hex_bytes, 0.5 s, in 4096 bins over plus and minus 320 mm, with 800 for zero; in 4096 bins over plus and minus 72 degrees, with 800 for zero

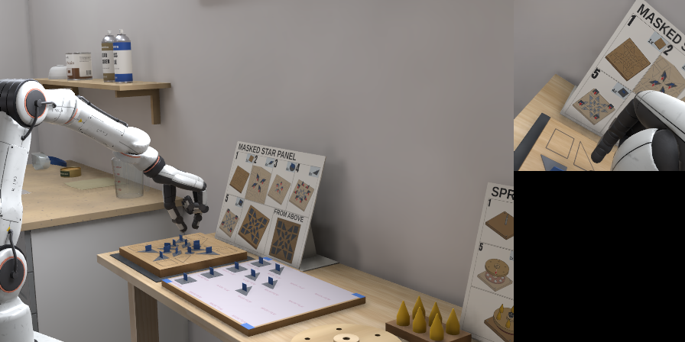R -203 484 1960, 10 99 6, 89 -11 44, 3, tips 22 49 176, 22 84 178, 9 62 103, -14 58 91, -31 56 82. Base. Camera 563, 0 17 99, 100 3 0

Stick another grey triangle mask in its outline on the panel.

4AC914810800800800F908008008008008008007FA7FF8098007F980B7FF7F980A800800800
